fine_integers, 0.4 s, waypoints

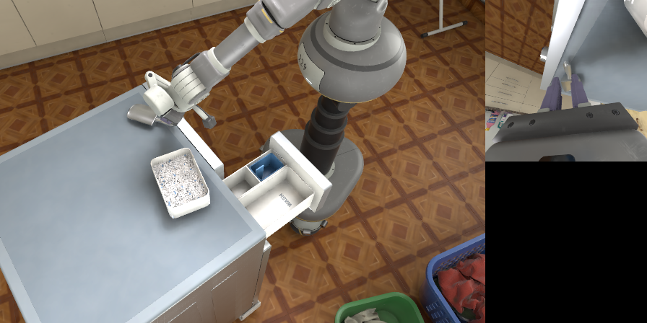R 621 65 182, 20 -43 -88, 70 69 -18, 22. Camera 719 738 1021, -22 -47 -85, -92 39 2
62076,6512,18237,10092,25428,-4792,2214

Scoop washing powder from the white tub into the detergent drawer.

62443,5891,14014,9937,25458,-4760,3014
